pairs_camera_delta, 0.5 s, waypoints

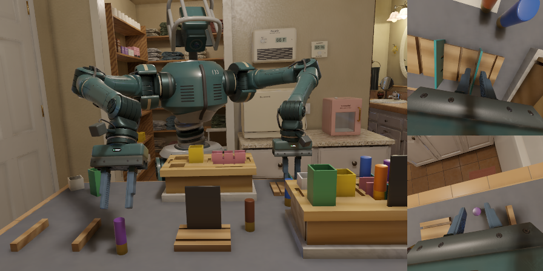R -179 139 616, 1 94 -33, -100 4 7, 41. L 273 131 934, 4 98 19, -100 3 8, 22. Base. Camera 365, -4 -98 -18

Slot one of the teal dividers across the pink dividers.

R: position x=+0 y=+0 z=+0 | L: position x=+0 y=+5 z=+1 grip=-22 | base forward=+0 left=+0 turn_left=+0.0
